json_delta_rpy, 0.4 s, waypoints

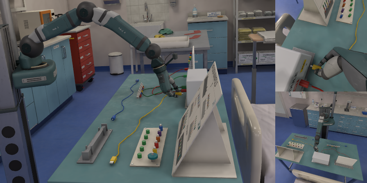R 718 -247 65, 65 33 -69, -39 -64 -67, 4, tips 17 33 124, 16 58 126, 7 46 62. Base. Camera 262 -1720 554, 17 94 -29, 98 -20 -8

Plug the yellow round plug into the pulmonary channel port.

{"arm": {"position": {"x": 7.4, "y": -2.7, "z": -2.4}, "rotation": {"roll": 0.6, "pitch": 1.3, "yaw": -0.5}, "grip": 0.00, "thumb": {"thumb_x": 0.9, "thumb_y": 12.4, "thumb_z": -3.9}, "index": {"index_x": 2.3, "index_y": -13.2, "index_z": -4.8}, "middle": {"middle_x": 0.0, "middle_y": 0.0, "middle_z": -0.1}}}
